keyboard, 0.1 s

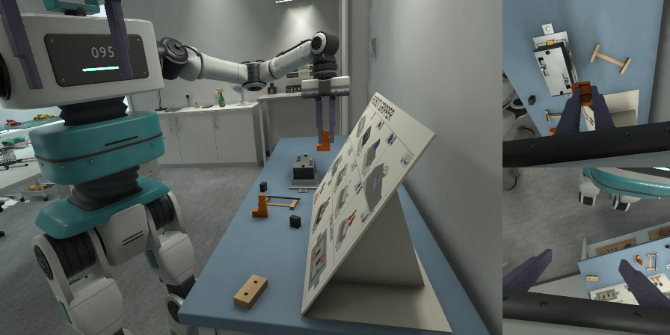R -260 -11 492, 0 100 0, 62 0 78, 128. L 194 218 842, -5 98 -20, 96 -1 -27, 19. Base. Camera 351, -3 32 95, 99 10 0

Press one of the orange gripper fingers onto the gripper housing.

L> a11 f2 w11 x19
